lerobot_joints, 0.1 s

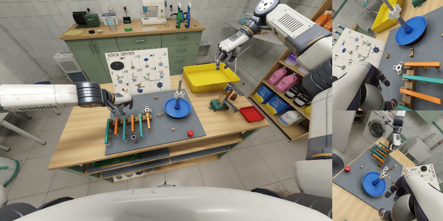R joints 101 40 -90 51 130 -99 -82, 617 -292 312, 0 0 -100, -17 99 0, 15, tips 15 26 124, 15 68 126, 7 44 74, -10 40 66, -22 39 59. L joints 111 58 -124 126 56 -44 44, 496 187 148, 10 12 -99, -79 61 0, 18, tips 15 -24 124, 15 -70 125, 7 -43 74, -10 -40 66, -21 -39 60. Torso joints 710. Camera 126 -3 596, 63 -2 -78, -4 -100 0
{"right_j1.pos": 101.2, "right_j2.pos": 40.3, "right_j3.pos": -89.8, "right_j4.pos": 50.5, "right_j5.pos": 129.5, "right_j6.pos": -98.5, "right_j7.pos": -82.5, "right_grip.pos": 15, "right_thumb_x.pos": 14.6, "right_thumb_y.pos": 26.0, "right_thumb_z.pos": 124.3, "right_index_x.pos": 15.4, "right_index_y.pos": 67.6, "right_index_z.pos": 125.7, "right_middle_x.pos": 6.7, "right_middle_y.pos": 44.0, "right_middle_z.pos": 74.0, "right_ring_x.pos": -9.7, "right_ring_y.pos": 40.1, "right_ring_z.pos": 66.1, "right_little_x.pos": -21.7, "right_little_y.pos": 39.4, "right_little_z.pos": 59.3, "left_j1.pos": 111.0, "left_j2.pos": 57.7, "left_j3.pos": -124.4, "left_j4.pos": 125.9, "left_j5.pos": 55.6, "left_j6.pos": -44.2, "left_j7.pos": 43.5, "left_grip.pos": 19, "left_thumb_x.pos": 15.3, "left_thumb_y.pos": -23.5, "left_thumb_z.pos": 124.3, "left_index_x.pos": 15.3, "left_index_y.pos": -70.1, "left_index_z.pos": 125.4, "left_middle_x.pos": 6.7, "left_middle_y.pos": -43.1, "left_middle_z.pos": 73.7, "left_ring_x.pos": -9.6, "left_ring_y.pos": -40.0, "left_ring_z.pos": 65.6, "left_little_x.pos": -21.2, "left_little_y.pos": -39.2, "left_little_z.pos": 59.7, "t1.pos": 710.4}

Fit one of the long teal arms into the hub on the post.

{"right_j1.pos": 101.4, "right_j2.pos": 40.2, "right_j3.pos": -89.7, "right_j4.pos": 50.2, "right_j5.pos": 129.5, "right_j6.pos": -98.8, "right_j7.pos": -82.5, "right_grip.pos": 15, "right_thumb_x.pos": 14.8, "right_thumb_y.pos": 26.1, "right_thumb_z.pos": 124.3, "right_index_x.pos": 15.5, "right_index_y.pos": 67.6, "right_index_z.pos": 124.9, "right_middle_x.pos": 6.7, "right_middle_y.pos": 44.0, "right_middle_z.pos": 74.0, "right_ring_x.pos": -9.8, "right_ring_y.pos": 40.0, "right_ring_z.pos": 65.5, "right_little_x.pos": -21.6, "right_little_y.pos": 39.4, "right_little_z.pos": 59.4, "left_j1.pos": 111.9, "left_j2.pos": 67.9, "left_j3.pos": -125.4, "left_j4.pos": 125.7, "left_j5.pos": 66.0, "left_j6.pos": -37.7, "left_j7.pos": 10.9, "left_grip.pos": 18, "left_thumb_x.pos": 15.2, "left_thumb_y.pos": -24.0, "left_thumb_z.pos": 124.4, "left_index_x.pos": 15.3, "left_index_y.pos": -69.9, "left_index_z.pos": 124.9, "left_middle_x.pos": 6.6, "left_middle_y.pos": -43.3, "left_middle_z.pos": 73.0, "left_ring_x.pos": -9.7, "left_ring_y.pos": -40.0, "left_ring_z.pos": 65.5, "left_little_x.pos": -20.9, "left_little_y.pos": -39.2, "left_little_z.pos": 59.8, "t1.pos": 708.0}
